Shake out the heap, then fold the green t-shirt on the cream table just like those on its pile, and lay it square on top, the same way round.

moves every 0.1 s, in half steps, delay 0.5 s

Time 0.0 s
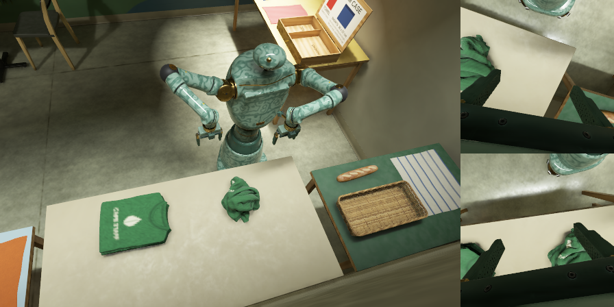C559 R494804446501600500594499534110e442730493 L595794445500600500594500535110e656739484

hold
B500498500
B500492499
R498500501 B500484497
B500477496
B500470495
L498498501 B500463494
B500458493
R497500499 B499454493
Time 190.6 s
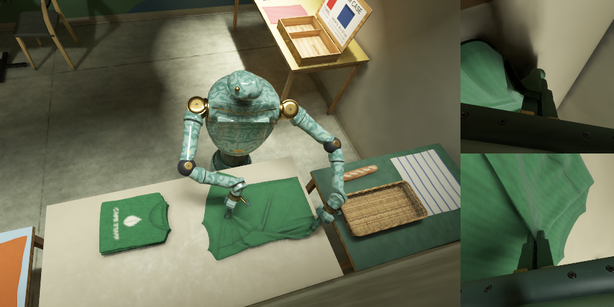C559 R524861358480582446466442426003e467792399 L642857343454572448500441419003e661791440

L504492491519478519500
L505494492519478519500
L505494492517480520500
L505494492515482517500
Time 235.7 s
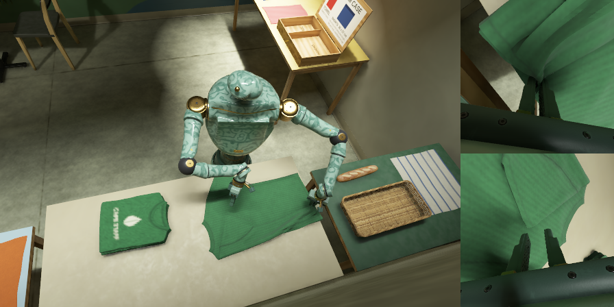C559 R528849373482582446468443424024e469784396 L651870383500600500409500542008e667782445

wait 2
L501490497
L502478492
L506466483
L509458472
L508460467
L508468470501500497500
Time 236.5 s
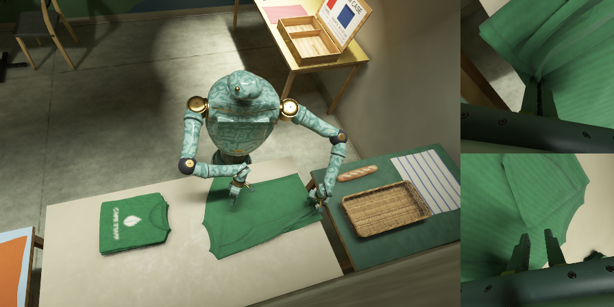C559 R528849373482582446468443424024e469784396 L651871383500600500409500542003e667782445

L505482481
L502492492
hold
hold
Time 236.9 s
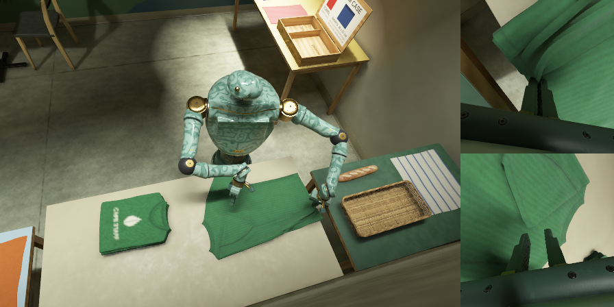C559 R528849373482582446468443424024e469784396 L652864379499600500409500542003e666780444

hold
hold
hold
L501494497498500501500
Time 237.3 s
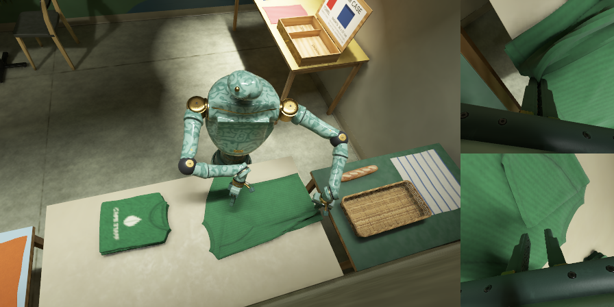C559 R528849373482582446468443424024e469784396 L653860375500600500409500542003e665779441

L501488495497498502500
L502478487493498504500
L502470480490498503500
L502464473489498504500
L502462468487496505500
L503466466485496507500
L502472464485496507500
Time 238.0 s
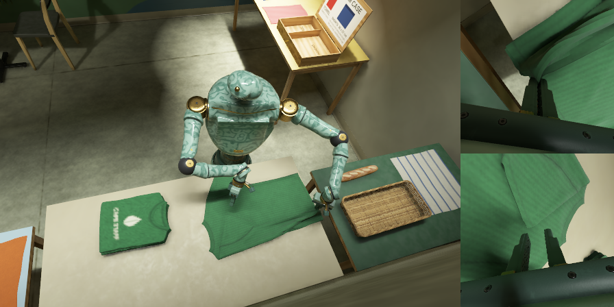C559 R528849373482582446468443424024e469784396 L653859374500600499409500541003e665779441

L502480461484496508500
L502488461483498506500
L503492458481500504500
L503494454479500503500
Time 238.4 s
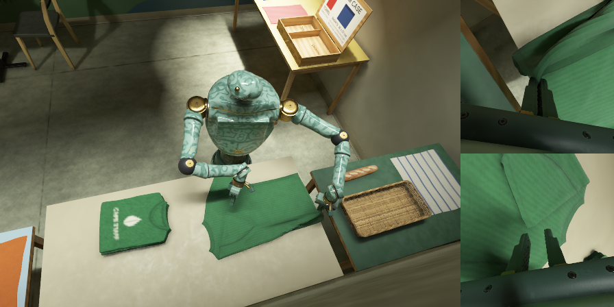C559 R528849373482582446468443424024e469784396 L654852369496600491408500539003e666777442

L501494448476500503500e494504490
L503496447476500503500
L502494450476500503500
L503496454476500503500
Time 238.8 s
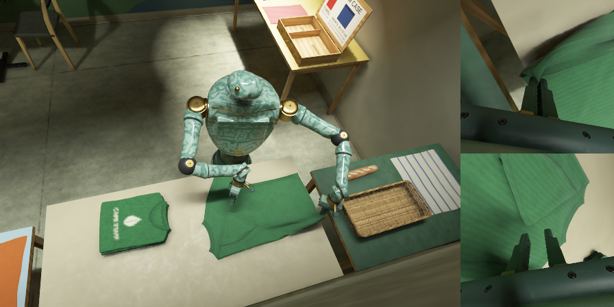C559 R528849373482582446468443424024e469784396 L655848362492598481407500537003e666777442

L502500457478500502500
L502506461479500501500
L502512464481498500500
L504520467482498497500
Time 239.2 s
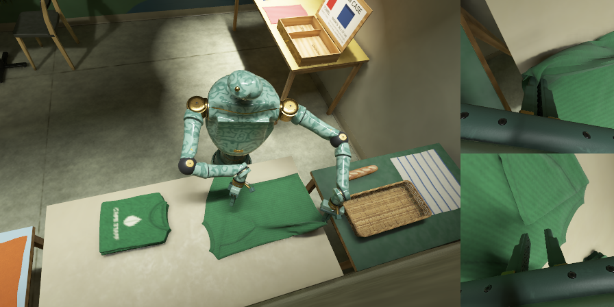C559 R528849373482582446468443424024e469784396 L655847350490593465407504537003e664778439

L502528468480498498500
L500534469480498498500
L503536475483498499500
L502534480485498498500
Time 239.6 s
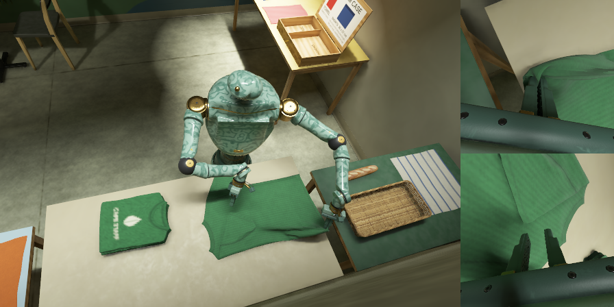C559 R528849373482582446468443424024e469784396 L656847340488586451407508537003e662782438

L502526487490498499500
L500514493495500499500
L501504497497500499500
L500502500
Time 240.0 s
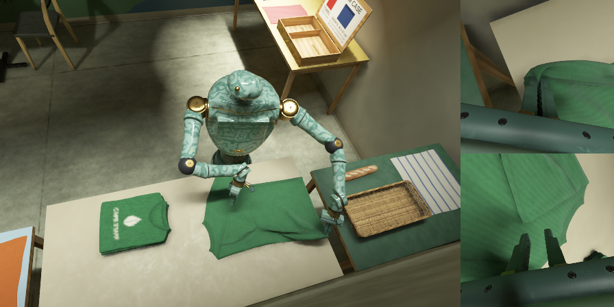C559 R528849373482582446468443424024e469784396 L656853334490579440407514534003e660787435

L500500500
hold
hold
hold
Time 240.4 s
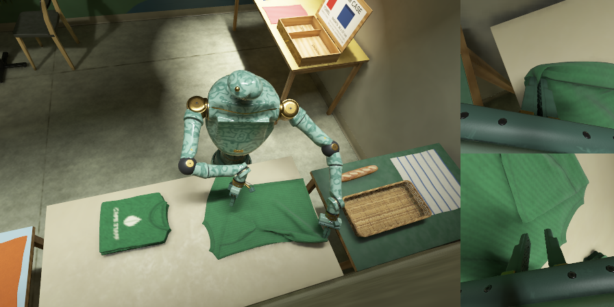C559 R528849373482582446468443424024e469784396 L657859330491575434407517532003e657792434

hold
L500498504
L501496509504500500500
L500494516509502499500
L500494523512502500500
L501494529514502501500
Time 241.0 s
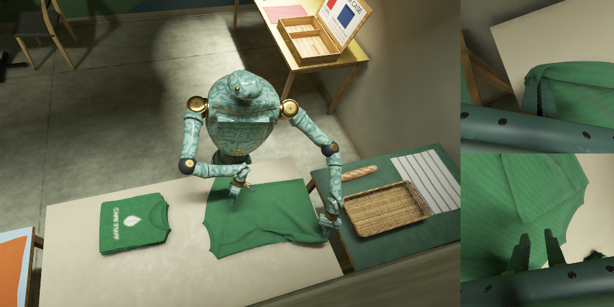C559 R528849373482582446468443424024e469784396 L657859330491574434407517532003e657792434

L503494533519502500500
L502498534522502501500
L501500532519502500500
L499502533521502499500
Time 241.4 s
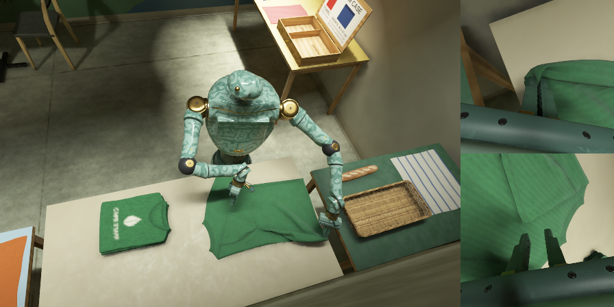C559 R528849373482582446468443424024e469784396 L657858332490577437407516533003e658791434

L502504534524502497500
L502506534526502496500
L502510534526502496500
L501512532526502496500
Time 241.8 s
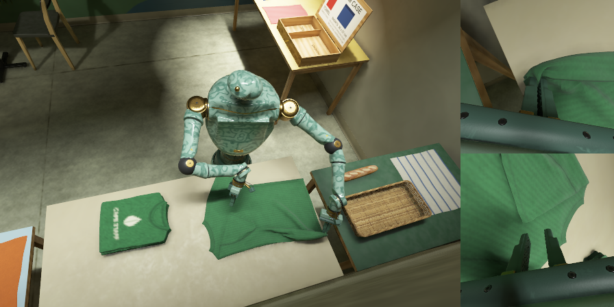C559 R528849373482582446468443424024e469784396 L657858339489584447407511536003e660788436

L498514532526502496500
L498516532525502495500
L499516529523504491500
L499516529523504491500
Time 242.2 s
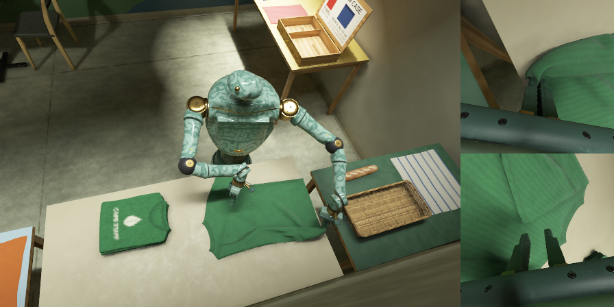C559 R528849373482582446468443424024e469784396 L657859345490591460408507538003e660785435

L499518529523504491500
L497520525519504493500
L498518520516504492500
L498514515513504495500
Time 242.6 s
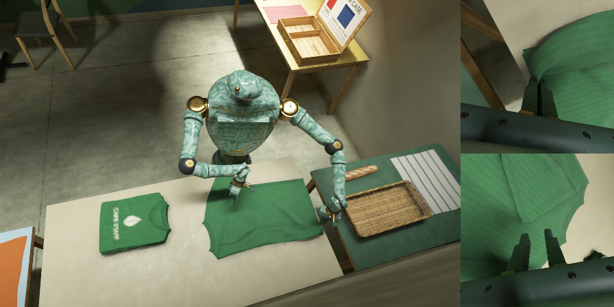C559 R528849373482582446468443424024e469784396 L657862352492597478409502540003e658784432

L498506508508502498500
L499502505
hold
hold
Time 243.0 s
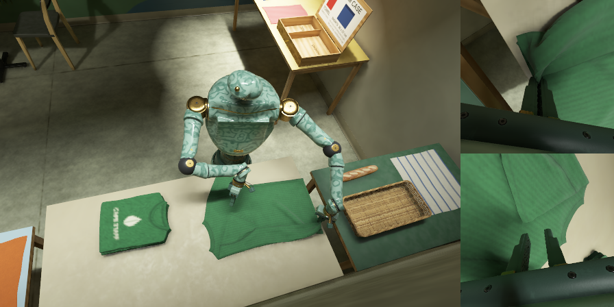C559 R528849373482582446468443424024e469784396 L657867358498600494410501544003e655784428

hold
L500502507
L500502512
L500502516
